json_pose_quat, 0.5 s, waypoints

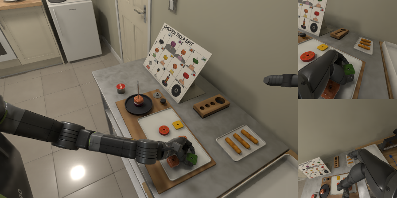R 505 -259 503, 28 77 -57, 81 -51 -29, 96, tips 15 -12 123, 21 106 124, 4 106 125, -13 107 122, -28 104 102. L 536 -121 29, 36 -61 -70, -86 -51 -1, 23, tips 16 -20 124, 15 -73 126, 6 -44 72, -10 -40 64, -21 -39 58. Camera 189 -271 675, 45 55 -70, 78 -62 2
{"right": {"position": [0.505, -0.259, 0.503], "rotation": [0.328, -0.806, -0.369, -0.325], "gripper": 0.096, "thumb": [0.015, -0.012, 0.123], "index": [0.021, 0.106, 0.124], "middle": [0.004, 0.106, 0.125], "ring": [-0.013, 0.107, 0.122], "little": [-0.028, 0.104, 0.102]}, "left": {"position": [0.536, -0.121, 0.029], "rotation": [0.189, 0.801, -0.459, 0.335], "gripper": 0.023, "thumb": [0.016, -0.020, 0.124], "index": [0.015, -0.073, 0.126], "middle": [0.006, -0.044, 0.072], "ring": [-0.010, -0.040, 0.064], "little": [-0.021, -0.039, 0.058]}}

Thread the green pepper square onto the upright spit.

{"right": {"rotation": [0.327, -0.807, -0.369, -0.325]}, "left": {"position": [0.537, -0.090, 0.087], "rotation": [0.187, 0.803, -0.460, 0.330], "gripper": 0.008, "thumb": [0.015, -0.025, 0.124], "index": [0.015, -0.067, 0.125], "middle": [0.006, -0.044, 0.069], "ring": [-0.010, -0.040, 0.061], "little": [-0.021, -0.040, 0.055]}}
